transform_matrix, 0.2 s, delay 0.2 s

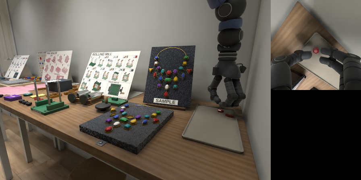R -95 -1007 36, -1 0 -100, -91 42 1, 21, tips 0 -23 159, 15 21 160, -15 21 160. Base. Camera -388 -424 228, 84 -50 -23, -51 -86 -1
matrix: -0.416 -0.909 -0.008 -0.095 -0.909 0.416 0.001 -1.007 0.003 0.008 -1.000 0.036; gripper: 0.021; thumb: 0.000 -0.023 0.159; index: 0.015 0.021 0.160; middle: -0.015 0.021 0.160
base: 0.000 0.000 0.000

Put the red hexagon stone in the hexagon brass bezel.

matrix: -0.431 -0.902 0.000 -0.095 -0.902 0.431 -0.003 -1.007 0.003 -0.001 -1.000 0.024
